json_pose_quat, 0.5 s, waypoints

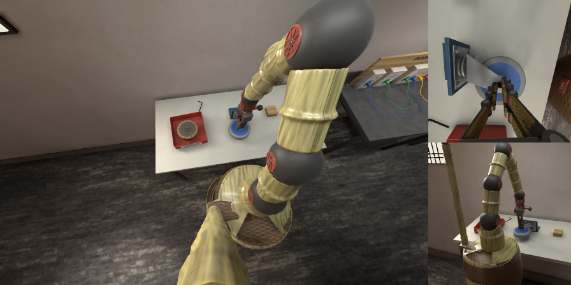R 452 11 926, 0 0 -100, -97 -25 0, 10. Camera 35 190 1727, 36 -1 -93, -3 -100 0
{"arm": {"position": [0.452, 0.011, 0.926], "rotation": [0.001, 0.789, -0.614, 0.003], "gripper": 0.010}}

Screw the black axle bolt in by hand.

{"arm": {"position": [0.450, 0.011, 0.926], "rotation": [0.001, 0.444, -0.896, -0.001], "gripper": 0.000}}
